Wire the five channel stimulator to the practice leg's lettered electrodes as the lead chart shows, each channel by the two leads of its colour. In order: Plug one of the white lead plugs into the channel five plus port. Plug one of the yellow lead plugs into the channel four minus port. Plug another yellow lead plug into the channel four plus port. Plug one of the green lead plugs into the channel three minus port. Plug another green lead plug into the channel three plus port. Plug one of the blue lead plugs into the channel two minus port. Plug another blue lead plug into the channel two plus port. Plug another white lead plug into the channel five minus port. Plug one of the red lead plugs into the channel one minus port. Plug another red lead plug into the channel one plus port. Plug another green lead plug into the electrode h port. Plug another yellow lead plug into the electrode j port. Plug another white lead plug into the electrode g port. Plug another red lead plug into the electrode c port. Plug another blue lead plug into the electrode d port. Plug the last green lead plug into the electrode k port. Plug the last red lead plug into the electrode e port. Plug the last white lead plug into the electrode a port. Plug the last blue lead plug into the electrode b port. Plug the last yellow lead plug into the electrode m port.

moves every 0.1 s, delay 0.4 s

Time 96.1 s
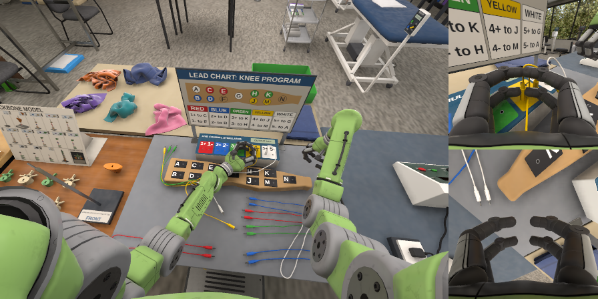C555 R600670351500600500426500568020t519482630i518518630m482518630r482483630e571632284 L533669370572499569569501428000t519505630i518494631m482490629r482510629e459637263

L499498500
L499497500
hold
hold
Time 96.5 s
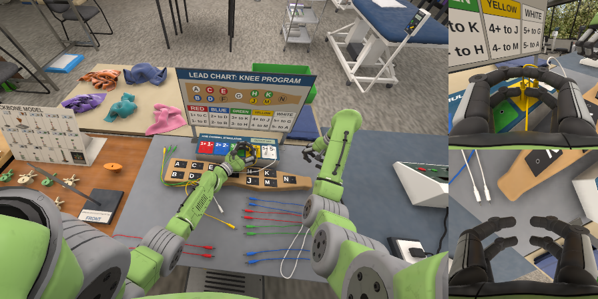C555 R600670351500600500426500568020t519482630i518518630m482518630r482483630e571632284 L533669370572500569569501428000t519505630i518494631m482490629r482510629e459637263

hold
hold
hold
Le500503499
R498496497 Lt499484487i500525479m500524482r500476482
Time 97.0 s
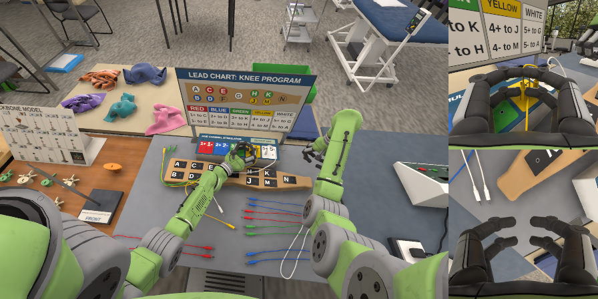C555 R600670350500600500426500568020t519482630i518518630m482518630r482483630e571632283 L533669370572501569569500428000t519505630i518494631m482490629r482510629e459636262

R495489493 L499499499t499494494i500514489m500514491r500486491
R493483490 L499500499t500507499i500497498m500499499r500501499
R490486484 Lt500512501i500489500m500492501r500507501
R485495477499501501500 L500501499t500512501i500487500m500491501r500508501
R483505474 Lm500492502r500508502
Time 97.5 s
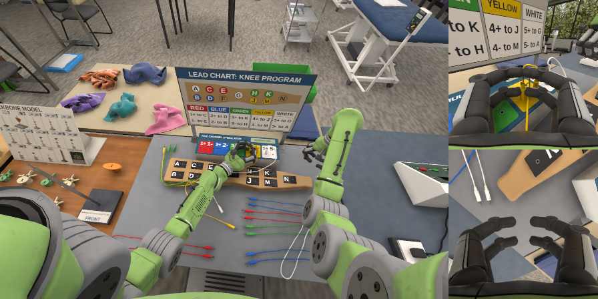C555 R599668350500600500426500568020t519482630i518518630m482518630r482483630e571632283 L533668370572500569569500428000t519505630i518494631m482490629r482510629e459637261

R484513475500500500500e487508475 Lt500502500i500496500m500497501
R488513482500499499500e489506479 L498500498m500500501e499503498
R494507491 L496499495t500500501m500501500
L492498491
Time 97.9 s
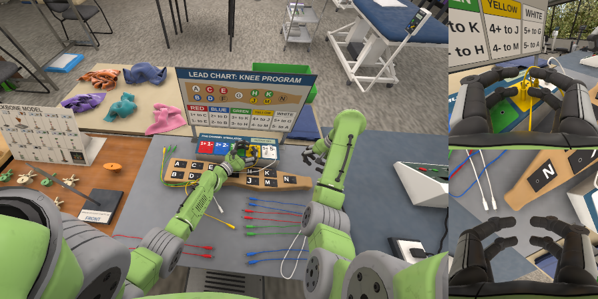C555 R595665342499600500427500568020t519482630i518518630m482518630r482483630e568630277 L533668370572500569569500428018t518517630i518484630m482483630r482516630e459637262

L487495488
L482493483r500499500
L478492478t500499500r500498500
L475491475
